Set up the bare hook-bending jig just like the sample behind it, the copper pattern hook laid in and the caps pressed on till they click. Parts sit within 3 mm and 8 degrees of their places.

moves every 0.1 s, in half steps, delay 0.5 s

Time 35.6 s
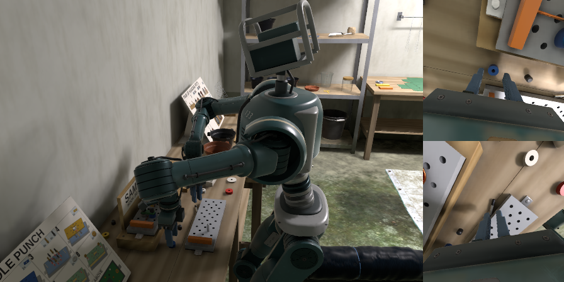C523 R480676530500600500585500552014e493608603 L462681479500600500518499598043e466586415

hold
hold
hold
hold
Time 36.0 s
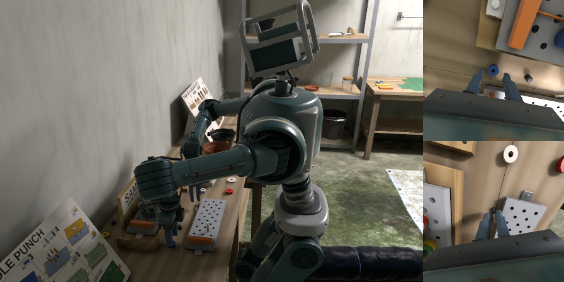C523 R478678533500600500598500522014e495611605 L462681479500600500518499598043e466586415

R498506502
R498514504
R500524502
R502530500
R500526500
R500518500
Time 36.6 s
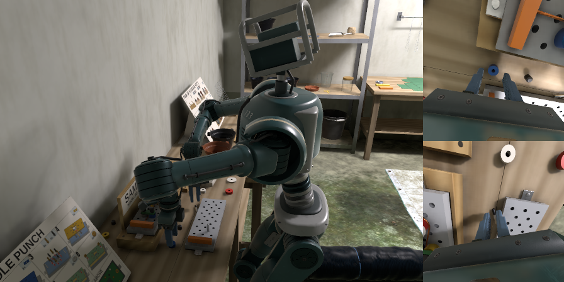C523 R478679533500600500598500521014e495611605 L462681479500600500518499598043e466586415

R500512500
R500508500
hold
hold
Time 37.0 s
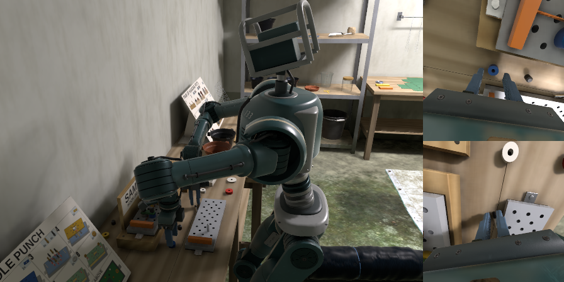C523 R478684533500600500598500521014e496614605 L462681479500600500518499598043e466586415

R500500500500500500486
hold
hold
hold
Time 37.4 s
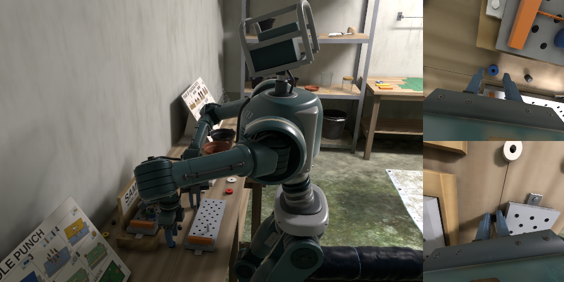C523 R478686533500600500598500521014e496615605 L462681479500600500518499598043e466586415

hold
R498498500500498500500
R492494502500492500500
R484492501500476500500
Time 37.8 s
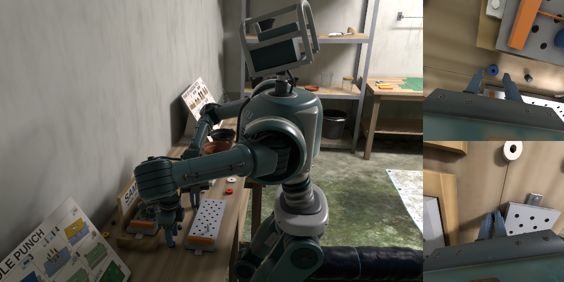C523 R478686533500600500598500521007e496615605 L462681479500600500518499598043e466586415

R478494503500460498500e488478496
R476496503500442498500
R472498503500430500500
R472500505500426500500
R472500505498424500500
